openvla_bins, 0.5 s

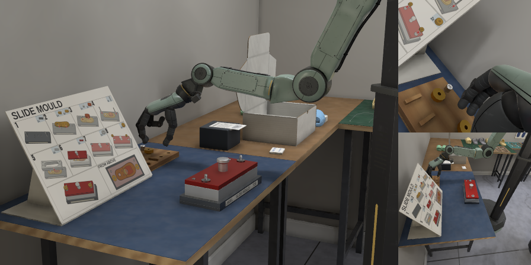R -140 22 1869, -15 95 28, -99 -16 2, 46, tips 20 23 149, 30 89 150, 8 88 150, -14 48 79. Base. Camera 545, 0 -97 -24

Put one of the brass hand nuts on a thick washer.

108 138 154 120 135 104 100 129 128 128 128 128 128 128 129 129 128 128 129 128 128 128
